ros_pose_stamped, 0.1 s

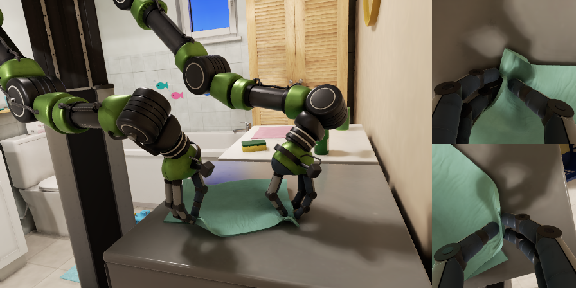R 554 163 896, 0 2 -100, 44 -90 -2, 2, tips 0 -15 146, 12 5 147, -12 5 148. L 617 370 872, -2 -9 -100, -19 -98 10, 5, tips 0 13 145, 12 -14 146, -12 -4 146. Camera 1120 -10 1191, -89 39 -25, 42 90 -9
right_pose: {position: {x: 0.5545, y: 0.1625, z: 0.8963}, orientation: {x: -0.974, y: -0.225, z: -0.001, w: 0.012}}
right_gripper: {position: 0.0023}
right_thumb: {thumb_x: 0.0000, thumb_y: -0.0146, thumb_z: 0.1458}
right_index: {index_x: 0.0115, index_y: 0.0047, index_z: 0.1470}
right_middle: {middle_x: -0.0115, middle_y: 0.0049, middle_z: 0.1480}
left_pose: {position: {x: 0.6170, y: 0.3705, z: 0.8715}, orientation: {x: 0.994, y: -0.096, z: -0.007, w: 0.047}}
left_gripper: {position: 0.0053}
left_thumb: {thumb_x: 0.0000, thumb_y: 0.0132, thumb_z: 0.1448}
left_index: {index_x: 0.0115, index_y: -0.0140, index_z: 0.1464}
left_middle: {middle_x: -0.0115, middle_y: -0.0044, middle_z: 0.1464}

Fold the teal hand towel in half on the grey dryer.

right_gripper: {position: 0.0000}
right_thumb: {thumb_x: 0.0000, thumb_y: -0.0050, thumb_z: 0.1424}
right_index: {index_x: 0.0115, index_y: -0.0016, index_z: 0.1441}
right_middle: {middle_x: -0.0115, middle_y: -0.0040, middle_z: 0.1442}
left_pose: {position: {x: 0.6174, y: 0.3705, z: 0.8833}, orientation: {x: 0.995, y: -0.097, z: 0.022, w: 0.031}}
left_gripper: {position: 0.0000}
left_thumb: {thumb_x: 0.0000, thumb_y: 0.0080, thumb_z: 0.1428}
left_index: {index_x: 0.0115, index_y: -0.0089, index_z: 0.1446}
left_middle: {middle_x: -0.0115, middle_y: 0.0003, middle_z: 0.1443}
